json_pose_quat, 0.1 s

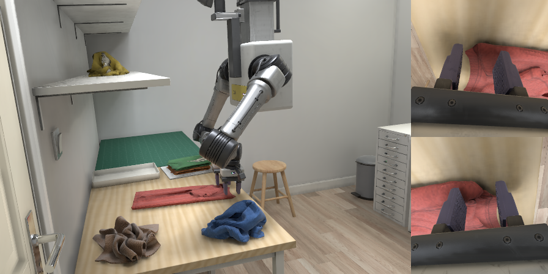R 175 -35 31, 6 -1 -100, -99 12 -6, 42. L 178 97 36, 5 -1 -100, 99 -13 6, 43. Base. Camera 599 1384 576, -24 -95 -22, -97 25 -6
{"right": {"position": [0.175, -0.035, 0.031], "rotation": [0.019, -0.661, 0.750, -0.021], "gripper": 0.042}, "left": {"position": [0.178, 0.097, 0.036], "rotation": [0.021, 0.752, 0.659, 0.018], "gripper": 0.043}, "base": [0.000, 0.000, 0.000]}

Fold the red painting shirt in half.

{"right": {"position": [0.171, -0.034, 0.032], "rotation": [0.025, -0.661, 0.749, -0.029]}, "left": {"position": [0.173, 0.097, 0.034], "rotation": [0.031, 0.752, 0.658, 0.028], "gripper": 0.045}}
